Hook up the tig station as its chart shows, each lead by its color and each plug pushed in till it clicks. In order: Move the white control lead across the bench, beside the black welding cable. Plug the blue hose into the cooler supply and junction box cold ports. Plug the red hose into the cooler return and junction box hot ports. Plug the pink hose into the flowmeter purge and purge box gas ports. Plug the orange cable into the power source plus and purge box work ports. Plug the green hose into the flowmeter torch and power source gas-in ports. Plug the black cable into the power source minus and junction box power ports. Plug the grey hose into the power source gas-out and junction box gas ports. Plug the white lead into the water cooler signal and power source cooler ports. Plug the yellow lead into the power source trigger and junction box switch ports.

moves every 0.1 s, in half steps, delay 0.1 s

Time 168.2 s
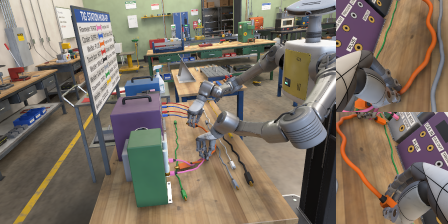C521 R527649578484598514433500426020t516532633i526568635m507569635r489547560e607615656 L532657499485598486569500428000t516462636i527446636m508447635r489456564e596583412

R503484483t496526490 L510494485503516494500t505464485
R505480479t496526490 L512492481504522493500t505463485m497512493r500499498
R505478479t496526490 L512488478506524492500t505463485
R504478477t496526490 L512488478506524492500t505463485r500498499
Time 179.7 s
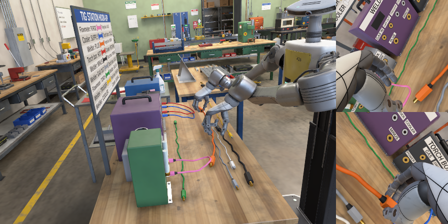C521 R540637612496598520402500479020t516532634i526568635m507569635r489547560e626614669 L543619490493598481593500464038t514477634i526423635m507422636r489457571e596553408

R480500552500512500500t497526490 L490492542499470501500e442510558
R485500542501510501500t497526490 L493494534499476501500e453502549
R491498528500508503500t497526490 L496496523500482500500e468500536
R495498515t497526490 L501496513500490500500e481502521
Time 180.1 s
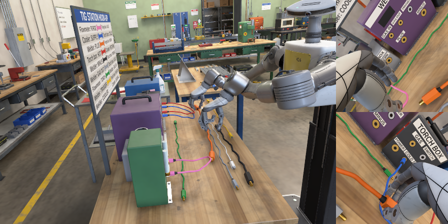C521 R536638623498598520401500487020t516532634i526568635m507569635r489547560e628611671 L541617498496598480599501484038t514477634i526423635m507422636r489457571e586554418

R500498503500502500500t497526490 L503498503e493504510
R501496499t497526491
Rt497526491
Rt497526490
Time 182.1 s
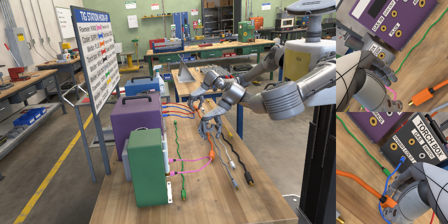C521 R535639620497598521401500489020t516532634i526568635m507569635r489547560e626614669 L540634501498598479599499488038t514477634i526423635m507422636r489457571e583567422

R502500496t498526490 L504516502
R503498497t498526490 L503504500
Rt498526490
Rt498526490
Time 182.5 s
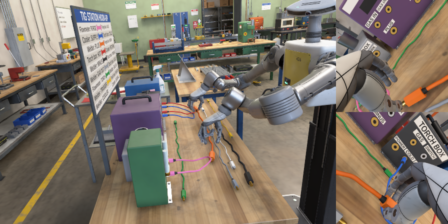C521 R535640620497598521401500489020t516532634i526568635m507569635r489547560e626614668 L540637502498598479599500488038t514477634i526423635m507422636r489457571e583568423

Rt498526490 L501500499t500499500m500501499
Rt498526490 L503512503500502500500
Rt498526490 L505530509500506500500m500501500
Rt498526490 L507550513500510500500
Rt498526490 L507566516500512500500e500544514
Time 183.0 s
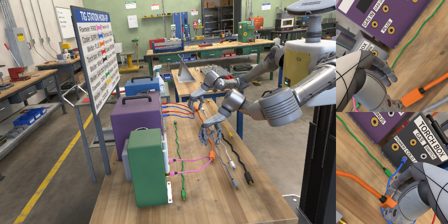C521 R535640620497598521401500489020t516532634i526568635m507569635r489547560e626614668 L541642503497598479599500485037t514476634i526423635m507423635r489457571e583573424

Rt498526490 L505564511501510501500e500538514
Rt498526490 L503550506t500499500m500501500
Rt498526490 L504534502501502501500t501496500i500503500m500505500
Rt498526490 L504522499t501495500i500504500m500505500
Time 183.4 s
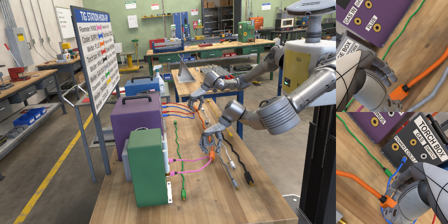C521 R535640620498598521401500489020t516532634i526568635m507569635r489547560e626615669 L541655506496598480598500479036t514475634i526423635m507424635r489457571e583580426

Rt498526490 L503512497t501495500i500504500m500505500
Rt498526490 L501504499500500500500t501496500i500504500m500505500
Rt498526490 Lt500499500i500504500m500506500
Rt498526490 Lt500501500i500504501m500500499
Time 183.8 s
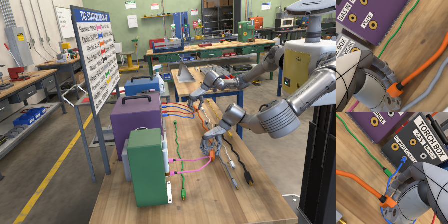C521 R535640620497598521401500489020t516532634i526568635m507569635r489547560e626614669 L541657506496598479598500479026t515471634i526428635m507429636r489457571e584581426

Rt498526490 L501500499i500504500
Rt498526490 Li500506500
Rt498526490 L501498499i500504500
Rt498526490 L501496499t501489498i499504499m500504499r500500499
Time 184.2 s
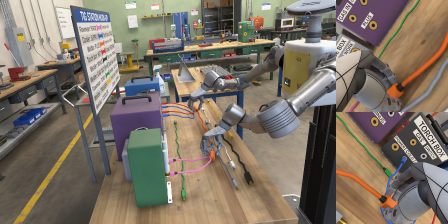C521 R535640620497598521401500489020t516532634i526568635m507569635r489547560e626615668 L541657506496598480598500479026t515473635i526432636m507429635r489457571e584581426

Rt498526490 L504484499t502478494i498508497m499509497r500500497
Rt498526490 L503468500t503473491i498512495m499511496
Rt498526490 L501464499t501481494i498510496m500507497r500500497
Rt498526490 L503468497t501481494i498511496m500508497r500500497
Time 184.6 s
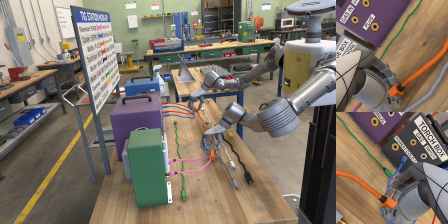C521 R535640620498598521401500489020t516532634i526568635m507569635r489547560e626615668 L541654506496598480598500479020t516468634i526433635m506432634r489457569e583580426

Rt498526490 L501480499t501479493i498512496m500510496r500500497
Rt498526490 Lt502476492i498513496m499511496r500500497
Rt498526490 L503498500t502474491i498515495m499512496r500499497
Rt498526490 Lt502474491r500499497
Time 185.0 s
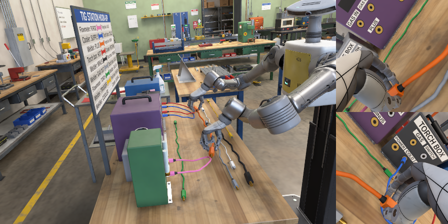C521 R535640620497598521401500489020t516532634i526568635m507569635r489547560e626614669 L541650506496598479598500479019t516468634i525433635m506432634r489457564e583577425

R503496497t498526490 L503496500t502473490
R503492494500498500500t498526490 L501488501t502473490i498514495r500499498
R502488493500496500500t498526490 L501474504500502500500t502473490e494482503
R503480489500494500500t498526490 L501458507500506500500t501473490m500511495r500499499e493468501
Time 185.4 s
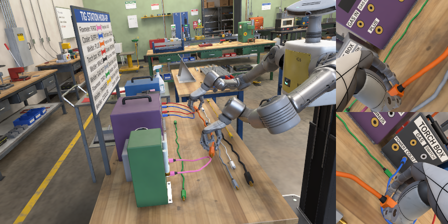C521 R535640619497598521401500488020t516532634i526568635m507569635r489547560e626614669 L541649506496598479598500479018t516468634i526434635m506433634r489455562e583577425

R502474482500492500500t498526490 L500442508500508500500t501473490r500498499e492454500
R501468469501486501500t498526490 L498434507499512501500t501473490
R499466458501480501500t498526490 L494436505499518501500t501473490
R493468443500474500500t498526490 L490446501501522501500t501473490
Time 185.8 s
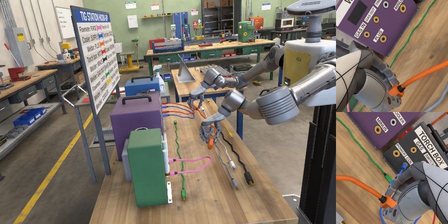C521 R535634614495598521402499479020t516532634i526568635m508569635r489547560e621612668 L540636508493598479596500471018t516468634i526434635m507433634r489453560e582566424

R491472432499468501500t498526490 L488460493501526501500t501473490
R490474425499466501500t498526490 L485470490500530503500t501473490
R490476425500464500500t498526490m498488495 L483476488499530501500t501473490
R488476423500464500500t498526490 L483476488499530501500t501473490
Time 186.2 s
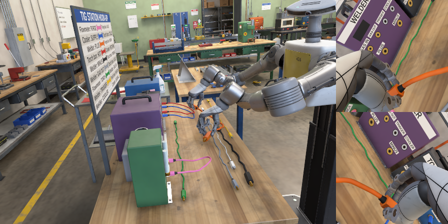C521 R532629600490598520410499457020t516532634i526568635m507569635r489547560e611609664 L537629507488597480587501451018t516468634i526434635m507433634r489453560e585559419

R488478423499464501500t498526490m499488495e468494483 L483476488500532503500t501473490e518466478
R490476425499464501500t498526490e451484472 L485476487501532501500t501473490i497513495
R488476426500464500500t498526490 L485476487501530501500t501473490
R487476425500464500500t498526490 L483478488499530501500t501473490
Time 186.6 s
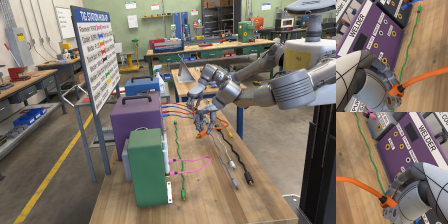C521 R529624583484597517425499434020t516532634i526568635m507569635r489547560e601606658 L532624505482597483573501432019t516468634i525434635m507433634r489453560e589552414

R487476425499464501500t498526490 L483478488499530501500t501473490
R488478426499464501500t498526490 L483478488501530501500t500473490
R490476425499466501500t498526490 L483476488500530503500t500473490
R488476426499466501500t498526490 L485476487499530501500t500473490
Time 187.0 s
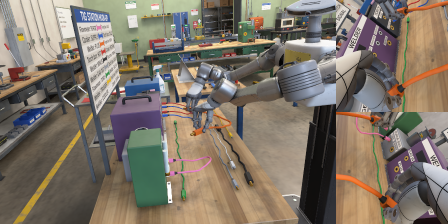C521 R525620569480597513444499417020t516532634i526567635m507569635r489547560e593603652 L528620503478597486558502418019t515468634i525434635m507433634r489453560e592546412

R488476426499464501500t498526490 L483476488499532501500t500473490
R488476426499464501500t498526490 L483476491499532501500t500473490e498438518
R488476426499464501500t498526490 L483476488499530501500t500473490e496432525
R487476427499464501500t498526490 L483476488499530501500t500473490e493430534
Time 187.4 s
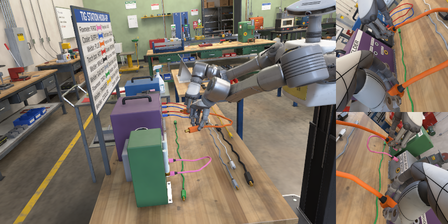C521 R521615550477597506471499404020t516532634i526567635m507569635r489547560e580597639 L524615500473596492533501406018t515468634i525434635m507433634r489453560e593532415

R488480429499466501500t498526490 L482478490499528501500t500473490e490442536
R484492436499470501500t498526490 L479490492499526501500t500473490e485478528
R480510447499476501500t498526490 L480510497499522501500t499473490e480520514
R476534460500482500500t497526490 L477536499500516500500t499473490i499513496e473550509
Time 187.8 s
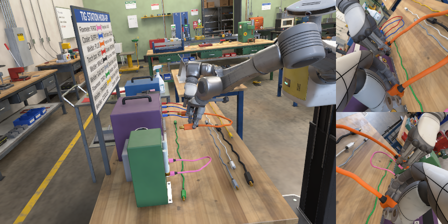C521 R517613535475597500495499400020t516532634i526568635m507569635r489547560e572593628 L518613498470595497513501401018t515468634i525434635m507433634r489453560e591526419

R473558474501488501500t497526490 L475558499500510500500t499473490
R469572485t497526490 L472570502t499473490
R469578496499500501500t497526490 L470576503t499473490
R473572501t497526490 L476572503t499473490e468560524
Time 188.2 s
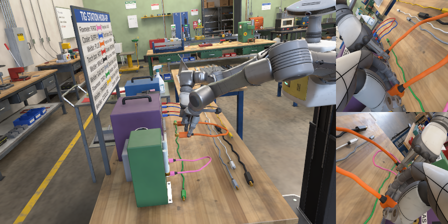C521 R511624530475597500503500400020t516532634i526567635m507569635r489547560e572596622 L513624498470596500507502400018t516468634i527434635m507433634r489453560e586536421

R476566501t497526490 L479562504499500501500t499473490e475552523
R482552501t497526490 L483550502t499473490e477550522
R486538502t497526490 L487538501t499473490
R490524501t497526490 L490524501t499473490
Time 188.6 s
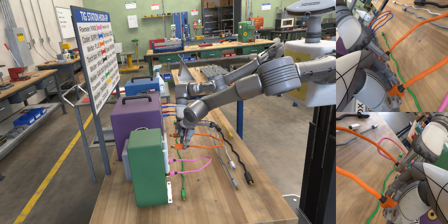C521 R505640529475597499503499400020t516532634i526567635m507569635r489547560e573602618 L507639498471596499506501400018t515468634i527434635m507433634r489453560e581548426

R496516501t497526490 L496516501t499473490
R499506501t497526490 L499506501t499473490
Rt497526490 Lt499473490
Rt497526490 Lt499473490
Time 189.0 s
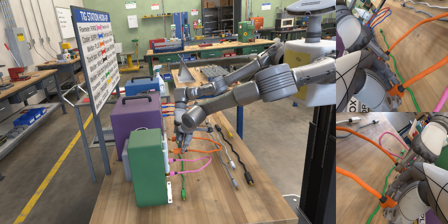C521 R503643529475597499503500400020t516532634i526567635m507569635r489547560e573602617 L505643498470596499506501400018t516468634i527434635m507433634r489453560e580551426

Rt497526490 Lt499473490
Rt497526490 Lt499473490
Rt497526490 Lt499473490
Rt497526490 Lt499473490
R503498503t497526490 L504496504t499473490
Rt497526490 Lt499473490
R503496503t497526490 L503496503t499473490
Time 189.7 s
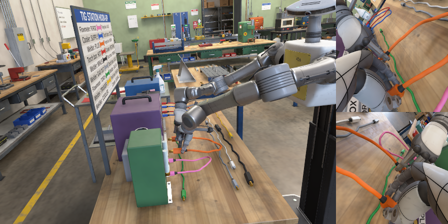C521 R503643529475597499503500400020t516532634i526567635m507569635r489547560e574602617 L505643498470595499506501400018t516468634i527434635m507433634r489453560e580551426

Rt497526490 Lt499473490
Rt497526490 Lt499473490
Rt497526490 Lt499473490
Rt497526490 Lt499473490
Rt497526490 Lt499473490
Rt497526490 Lt499473490
Rt497526490 Lt499473490
Rt497526490 Lt499473490
Rt497526490 Lt499474490
Rt497526490 Lt499474490
R497498500t497526490 L498498504501498499500t499474490
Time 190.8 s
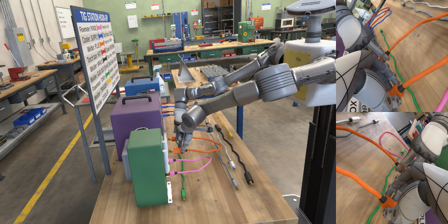C521 R503643530475597499503500400020t516532634i526567635m507569635r489547560e574602617 L505643498470595499506501400018t516468634i527434635m507433634r489453560e580551426

R492498500500502497500t497526490 L493498504502494496500t498474490
R486498500t497526490 L486498502500492494500t498474491
R483498499500502497500t497526490 L481498504502494496500t498474491
R484498498500500497500t496526490 L484498504t498473491
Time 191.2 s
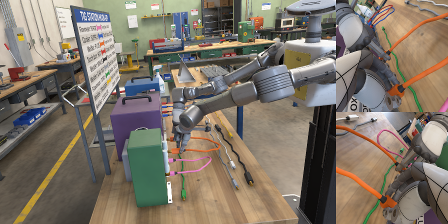C521 R500644529477597499502500400020t516532634i526567635m507569635r489547560e573601615 L502643499473596499510501401018t515468634i527434635m507433634r489453560e579552428

R486496500t496526490 L490498501501498499500t498473490
R490496501t496526490 L490496501500498500500t498473490
R490496501t496526490 L490496501t498473490
R492496500t496526490 L493496504t498473490
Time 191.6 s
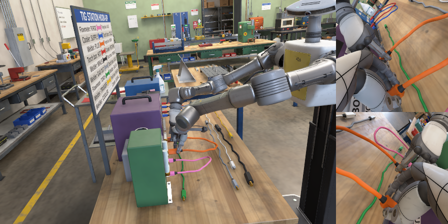C521 R497644529478598499502500400020t516532634i526567635m507569635r489547560e571599612 L499643499474597499512502401018t515468634i527434635m507433634r489453560e578555429

R494496500t496526490 L496496501t498473490
Rt496526490 L499496501t498473490
Rt496526490m500489496 Lt498473490
Rt496526490 Lt498473490
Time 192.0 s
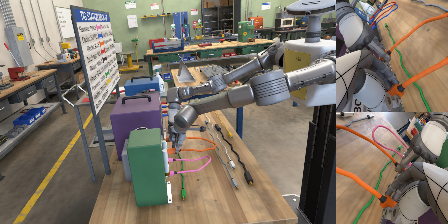C521 R496643529478597499502500400020t516532634i526567635m507569635r489547560e570599611 L498643499474597499512502401018t515468634i527434635m507433634r489453560e578556430

Rt496526490m499489496 L501498501t498473490
Rt497529489i498487496m499488495 Lt499471489i497514495m499512495
R499498501t500542480i496480492m498481491 L499498501t502457479i495521490m498519490r500501500
R494498500t501544477i496478491m499479490 L496498501t503455477i495523489m498520489
R490496501t502546476i496476490m499478489 L492500500t503454476i495525489m499521490
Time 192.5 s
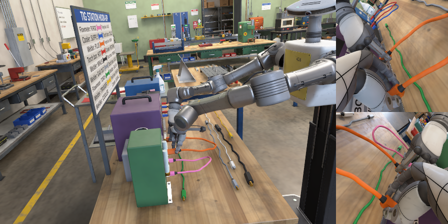C521 R496643529478597499502500400019t516533633i526567635m506569635r489547560e570599611 L498643499474597499512502401017t516468634i525434635m505434633r489453560e577556430

R487498501t501545476 L487500498499502501500t503454477
R486500500t501546476i494477491m498478490 L485500495t502454476i499526488m504522489
R484500498t502546476i494479492 L480498494t502454476i503527488e491506517
R483498497500500500500t502546476i495478491 L478500494t501454476
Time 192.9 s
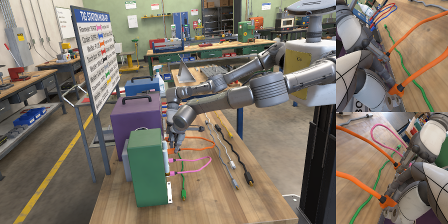C521 R494643529478598499502500400018t516533634i526566635m509568635r489547560e569598609 L497643499474596499509502400017t516467634i520434635m501434634r489454560e577558432

R482498498t502546476 L480500497t501454476i499526488
R482498498t502546476 L482498501t501454476i493523490
R480498499t506546476i493477490m495478489 L480498499t500454476i495525489
Rt506546476 Lt506453476m503521490
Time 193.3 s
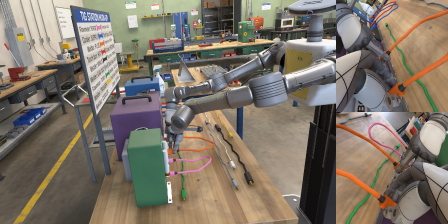C521 R492643529478598499502500400017t516533634i529566635m506566634r489547560e568596606 L495643499474597499510501401017t516467634i522434635m502434634r489454560e576559434

Rt506546476 Lt506453475
Rt506547476 Lt506454475m503521489
Rt506547476 L487498501t506454476
Rt506547476 Lt506454475
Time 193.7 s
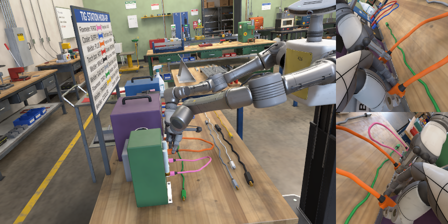C521 R492643529478598499502500400017t516532634i530566635m499566634r489547560e568596606 L494642498474597499510502401017t516467634i522434636m509435633r489454560e576559434

Rt506547476 L490500501t507453475
R487498504500500500500t505541480i493480491m506480490 Lt506459480i499523490m496518491
R489498502t502518494i496492497m504492497 L491500503t502482494i500510497m498508497
R491500503t500499500i501500500m499500500 L493500501t500501500i499500500m501500500
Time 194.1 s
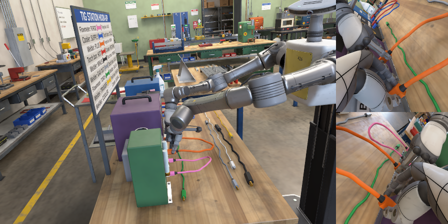C521 R492643529479598499503500400018t516533634i529567635m500566634r489547560e568595605 L494643498474596499511502401017t516467634i524434636m509435633r489454560e576559434

R496500501i501500500m499501500 L496500501i499499500m501499500
R503500503t500499500i501500500 L504500502i499499500
R513494502m499501500 L516494502t500499500i499499500m500499500
R521488502t500499500i499503500m500504501r500499502 L521488502t500501499i499498499m501497500
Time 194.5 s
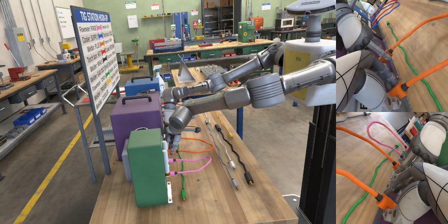C521 R491643529479598499502500400022t515530634i530568636m499568634r489547560e568596607 L493643498474596499511502401022t515471634i523432636m510433633r489454560e576558433

R527478502t499495500i498507500m501508501r500498504 L527476502t499504499i499494499m500493500r500501502
R531466504500502500500t499493500i497510500m503511501r500499506 L531466501t499507500i501491500m500490501r500501506
R532456508500506500500t499495500i497506499m504507500r500499506 L533454500500496497500t499505501r500502508
R534448512499510499500t500498500i498502500m504503500r500499505 L536448494502490496500i502496500m499496501r500502507e515446483
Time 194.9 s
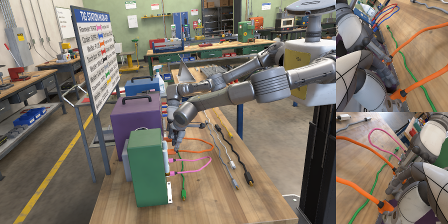C521 R497636529478598500500500400038t514524634i527577635m502578635r489545567e570596613 L499636498474597498512502401036t514477634i524424635m509424634r489456566e579550429

R535444520497518497500i499500500m504499500r500498504 L536444488503482497500t500499500r500501505
R535442525496526496500t500501500 L535442481504474496500t500499500m498500501
R530440529496532496500 L533440477504470496500m498500501
R529442531497536494500m501500500r500500501 L531442474503468494500
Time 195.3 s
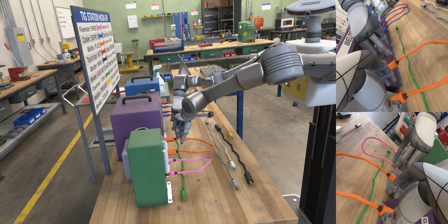C521 R504624534480598501482498402037t514524634i526577635m506577635r489543571e572596622 L506624494477597497529504404037t514476634i525422635m507423635r489457571e585532424

R526450531497534494500 L526448475503470494500
R522456526497528497500 L523456478504472496500e524454494
R516468520497522497500 L520470486504478496500e520484484
R511478512499514499500 L516482491503486497500e513504482
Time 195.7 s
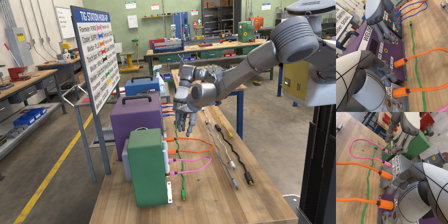C521 R509615540483599503460496408037t514524634i526577635m507577635r489543571e574596628 L510614489481598495548505412037t514476634i525422635m507423636r489457571e591520422

R505488506501506499500 L510490496e505506490
R503494503501502499500 L506496500500498500500
hold
hold
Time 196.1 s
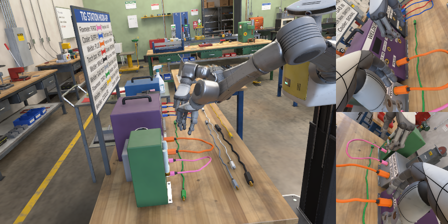C521 R509613540484599504458497410037t514524634i526577635m507577635r489543571e574595629 L511613488481598495551505414037t514476634i525422635m507423636r489457571e592521420

hold
hold
hold
L504500502
hold
L504500502
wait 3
Lt499506501i499492502m499508495
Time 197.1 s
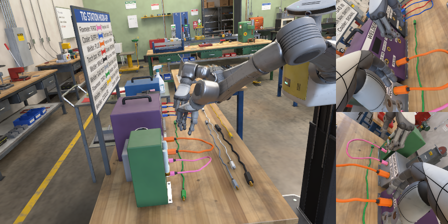C521 R509613540484599504458497409037t514524634i526577635m507577635r489543571e574595629 L511613488481598495550505414037t514476634i525422635m507423636r489457571e592521420

Lt497517502i496480503m499520480
Lt496527500i495473500m500529459
Lt496526497i494476496m500518460
Li495486496m501506471
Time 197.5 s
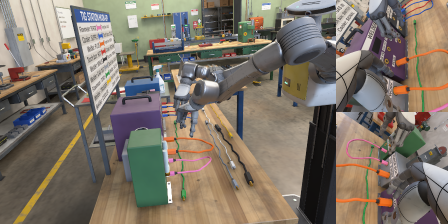C521 R509613540484599504458497409037t514524634i526577635m507577635r489543571e574595629 L511613488481598495550505414058t510498636i521397637m506451602r489457571e592521420

Lt499508498m501500487
Lm501501494
Lm500501497
hold
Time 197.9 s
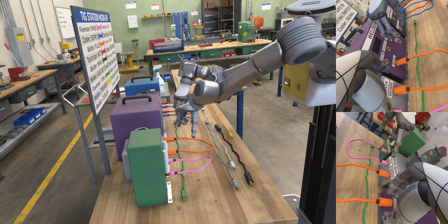C521 R509613540484599504458497409037t514524634i526577635m507577635r489543571e574595629 L511613488481598495550505414074t509510633i517388634m507453581r489457571e592521420

Rt500499500i500501500
Rt499494502i499508502m499493496
Rt497482502i496520502m498480481
Rt496473500i494528500m499472461
Rt496474498i492524497m501480454
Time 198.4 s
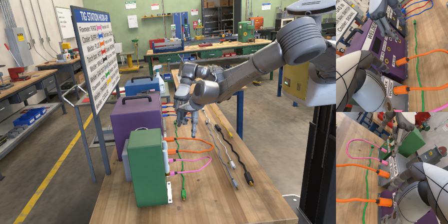C521 R509613540484599504458497409054t511506636i522599638m505555612r489543571e574595629 L511613488481598495550505414074t509511633i517388634m506453580r489457571e592521420

hold
Rt499493498i497505498m501498489
Rm500500496
hold
